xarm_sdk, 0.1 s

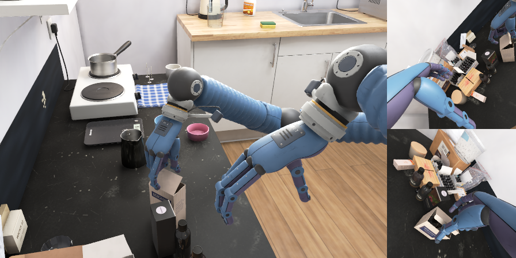R 829 -375 927, -1 -1 -100, 72 69 -2, 42, tips 15 1 143, 15 82 142, 6 35 77, -9 32 68. L 701 -92 1084, 0 0 -100, -100 0 0, 116, tips 15 27 139, 23 -111 142, 6 -111 142, -11 -111 137. Camera 896 261 1455, -17 -84 -52, -98 20 1
right.set_servo_cartesian([828.8, -375.3, 926.9, -179.0, 0.1, 133.5])
right.set_gripper_position(307)
right.move_thumb(15.0, 1.4, 143.1)
right.move_index(14.7, 82.1, 142.1)
right.move_middle(6.4, 34.7, 76.9)
right.move_ring(-8.5, 32.0, 68.1)
left.set_servo_cartesian([701.0, -92.4, 1083.9, 179.9, 0.1, -90.0])
left.set_gripper_position(850)
left.move_thumb(15.1, 26.8, 138.8)
left.move_index(23.1, -110.8, 142.2)
left.move_middle(6.0, -110.8, 142.1)
left.move_ring(-10.6, -111.5, 137.5)

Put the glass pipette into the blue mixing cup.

right.set_servo_cartesian([829.6, -375.5, 930.0, -187.7, 0.1, 133.5])
right.move_thumb(14.9, 1.8, 143.2)
right.move_index(14.7, 81.6, 142.1)
right.move_middle(6.4, 34.2, 79.3)
right.move_ring(-8.5, 32.0, 69.6)
left.set_servo_cartesian([701.0, -92.3, 1084.0, 179.9, 0.1, -90.0])
